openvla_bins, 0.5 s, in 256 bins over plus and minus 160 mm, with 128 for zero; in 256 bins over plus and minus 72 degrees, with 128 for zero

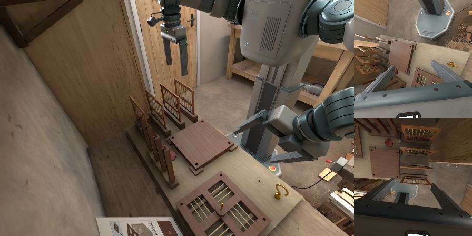R -3 -225 735, 9 75 65, -48 -54 69, 128. L 243 81 510, -20 35 92, 78 62 -7, 128. Base. Camera 623, -9 -75 -65

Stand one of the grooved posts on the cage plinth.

128 128 128 128 128 128 255 86 98 169 126 140 134 255 128 128 128
